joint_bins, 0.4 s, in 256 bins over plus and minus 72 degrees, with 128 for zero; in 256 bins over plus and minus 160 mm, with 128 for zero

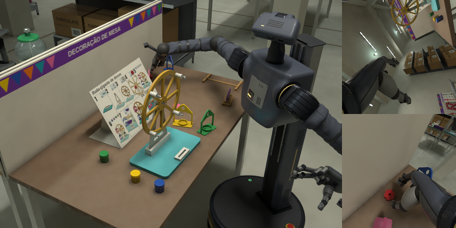R joints 118 105 -122 87 -139 80 -61, 327 -781 69, 31 -19 -93, -52 -85 0, 50, tips 15 14 124, 24 79 125, 7 79 125, -10 40 66, -22 39 60. L joints 133 147 -106 109 154 -57 -149, 312 566 258, 97 23 4, -20 90 -38, 96, tips 15 12 123, 24 -106 124, 6 -107 125, -10 -40 66, -21 -39 60. Torso joints 574. Base. Camera 1004 1147 1049, -32 -78 -54, -92 38 0

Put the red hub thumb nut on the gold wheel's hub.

125 124 126 127 128 131 144 133 128 128 128 128 128 128 128 128 128 128 128 128 128 128 128 128 128 128 128 128 128 128 255 128 128 128 128 128 128 128 128 128 128 128 128 128 128 128 128 128 128 128
